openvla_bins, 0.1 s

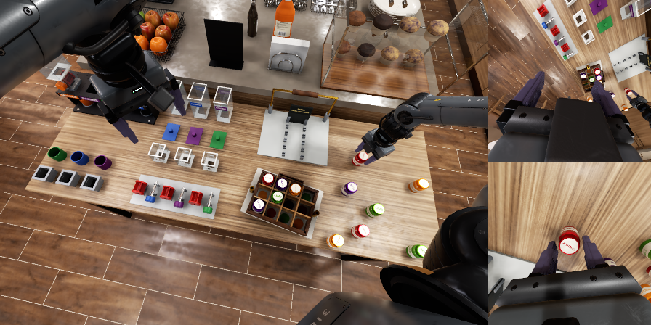R 468 -27 869, -1 41 91, 39 84 -37, 49. L -170 -81 431, 0 40 91, 80 -55 24, 94. Base. Camera 1605, 0 -40 -91

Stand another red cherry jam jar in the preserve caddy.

128 128 129 128 128 128 132 128 128 128 128 128 128 255 128 128 128
